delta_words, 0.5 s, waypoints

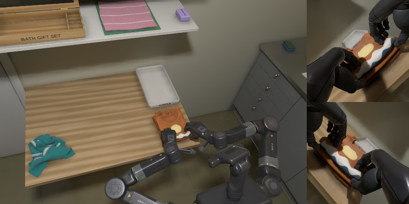R 315 1182 750, -24 93 29, -59 -38 71, 27, tips 16 29 123, 21 69 125, 4 72 125, -13 69 122, -28 71 110. L 202 1182 707, -1 93 37, 2 37 -93, 34, tips 15 -24 124, 21 -73 125, 4 -73 125, -13 -71 122, -27 -73 109. Base. Camera 1244, 7 77 63, 100 -9 0

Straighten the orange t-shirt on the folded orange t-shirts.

R right 0 close 17t500511498i499492499m500493500r500493500l500494500 L right 0 close 7t500497500i500504500m500504500r500505500l500503500 B500500500
